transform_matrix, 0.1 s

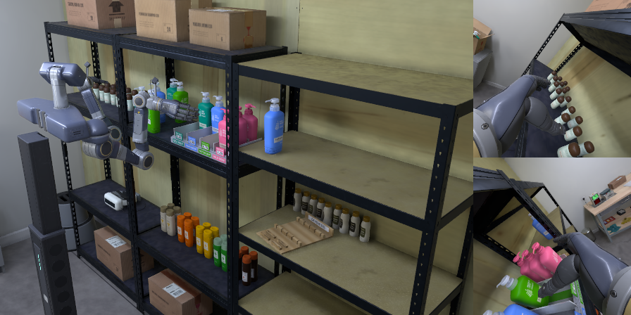R 502 -336 548, 92 -31 -23, -32 -95 0, 96, tips 11 -13 122, 22 112 122, 4 114 125, -14 113 119, -29 106 101. L 462 481 547, 94 24 -23, 25 -97 0, 96, tips 12 4 124, 22 -112 122, 4 -113 125, -13 -113 120, -30 -108 100. Base. Camera -767 -2040 1139, 62 69 -37, 74 -67 0
right matrix: 0.217 -0.318 0.923 0.502 -0.068 -0.948 -0.311 -0.336 0.974 0.004 -0.227 0.548; gripper: 0.096; thumb: 0.011 -0.013 0.122; index: 0.022 0.112 0.122; middle: 0.004 0.114 0.125; ring: -0.014 0.113 0.119; little: -0.029 0.106 0.101
left matrix: 0.226 0.246 0.943 0.462 0.060 -0.969 0.238 0.481 0.972 0.003 -0.234 0.547; gripper: 0.096; thumb: 0.012 0.004 0.124; index: 0.022 -0.112 0.122; middle: 0.004 -0.113 0.125; ring: -0.013 -0.113 0.120; little: -0.030 -0.108 0.100
base: 0.000 0.000 0.000

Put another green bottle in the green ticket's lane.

right matrix: 0.217 -0.318 0.923 0.502 -0.070 -0.948 -0.310 -0.336 0.974 0.002 -0.228 0.548; thumb: 0.011 -0.013 0.123; index: 0.022 0.112 0.121; middle: 0.004 0.114 0.124; ring: -0.013 0.112 0.119; little: -0.030 0.108 0.100
left matrix: 0.226 0.246 0.943 0.462 0.059 -0.969 0.239 0.481 0.972 0.001 -0.233 0.547; index: 0.021 -0.113 0.122
base: 0.004 0.036 -0.001
